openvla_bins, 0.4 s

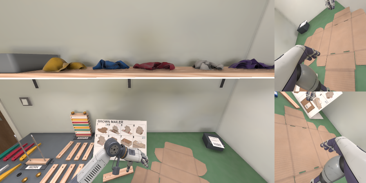R 344 510 392, -7 88 46, -48 -43 76, 96, tips 15 -12 123, 21 106 124, 4 106 125, -13 107 122, -28 104 102. L 1 452 546, 14 92 37, -98 19 -11, 96, tips 15 12 123, 21 -106 124, 4 -106 125, -13 -107 122, -28 -104 102. Base. Head 26 21. Camera 754, 0 -93 -35

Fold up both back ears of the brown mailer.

128 128 128 128 128 128 255 128 128 128 128 128 128 128 128 128 128 128 128 128 128 128 128 128 128 128 128 128 255 128 128 128 128 128 128 128 128 128 128 128 128 128 128 128 163 57 165 128 128
